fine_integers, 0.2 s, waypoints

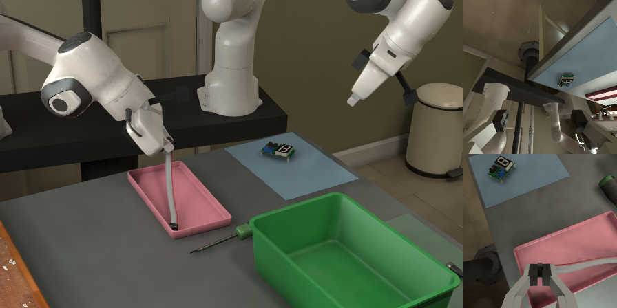R 609 16 93, 15 61 -78, 97 -24 1, 5. L 596 460 151, -34 -36 -87, 72 -69 0, 80. Camera 1922 -332 799, -83 31 -47, 33 94 3
60884,1650,9300,-20677,-16277,-7334,537,59596,46030,15114,26222,11181,-6997,8000

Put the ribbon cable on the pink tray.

59772,1511,6062,-20676,-16326,-7186,0,59586,46009,15121,26211,11189,-7003,8000
